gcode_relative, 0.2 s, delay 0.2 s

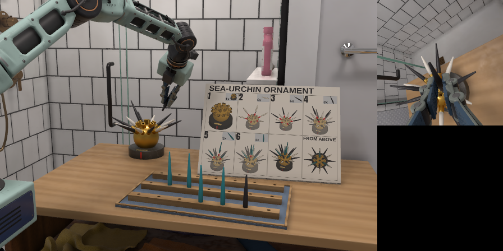R 779 -183 206, 58 32 -75, -6 -90 -43, 11. Base. Camera -542 -535 425, 95 20 -22, 21 -98 0

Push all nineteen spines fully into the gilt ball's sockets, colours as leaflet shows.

G91 G1 X9.8 Y7.8 Z-11.6 A0.0 B0.0 C0.0 S0.0
